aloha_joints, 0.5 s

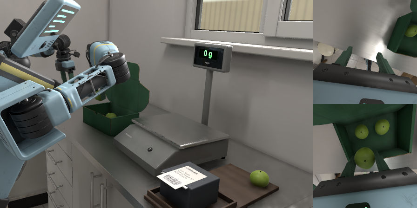R joints 140 -2 -91 73 -75 93 -104, 501 80 145, 9 0 -100, -1 -100 0, 50. L joints 153 60 -99 116 -74 96 -125, 454 292 171, 17 0 -99, 0 -100 0, 69. Torso joints 380. Base. Camera -229 -1063 464, 67 70 -25, 73 -68 5
[2.668, 1.052, -1.725, 2.016, -1.293, 1.673, -2.175, 0.63, 2.441, -0.042, -1.588, 1.266, -1.303, 1.625, -1.817, 0.46, 0.380, 0.000, 0.000, 0.000]

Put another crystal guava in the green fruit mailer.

[2.668, 1.053, -1.725, 2.017, -1.293, 1.672, -2.175, 0.63, 2.333, -0.021, -1.658, 1.369, -1.394, 1.515, -1.755, 0.44, 0.380, 0.000, 0.000, 0.000]
